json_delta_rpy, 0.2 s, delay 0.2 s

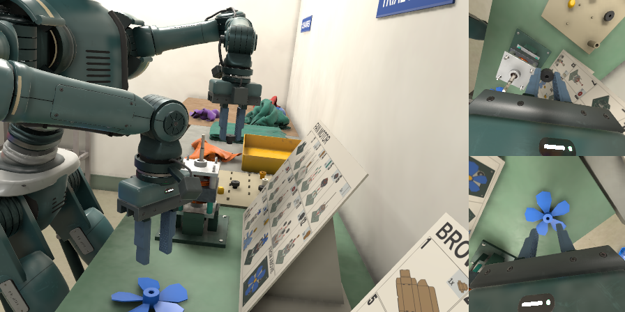R 346 -305 96, 1 1 -100, -48 -88 -1, 36. L 395 53 214, 0 0 -100, 90 44 0, 25. Base. Camera 520 -864 421, -12 96 -27, 98 15 11

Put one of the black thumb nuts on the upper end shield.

{"left": {"position": {"x": -5.8, "y": -9.4, "z": -2.8}, "rotation": {"roll": 0.0, "pitch": 0.4, "yaw": 6.4}, "grip": 0.00}}
